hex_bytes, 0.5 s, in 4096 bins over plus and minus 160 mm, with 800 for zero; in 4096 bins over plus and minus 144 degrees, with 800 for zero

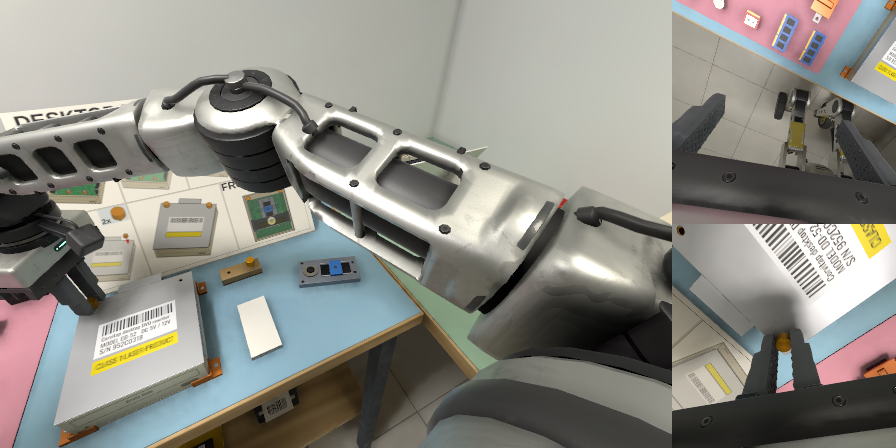R -354 338 255, 0 100 0, -1 0 -100, 14. L -407 138 6, 0 100 0, 77 0 64, 110. Head -40 38. Camera 395, 0 62 79, 100 0 0

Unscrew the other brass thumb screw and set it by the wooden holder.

8027FD7FE7FD7FD46FECA800800800800800800000800800
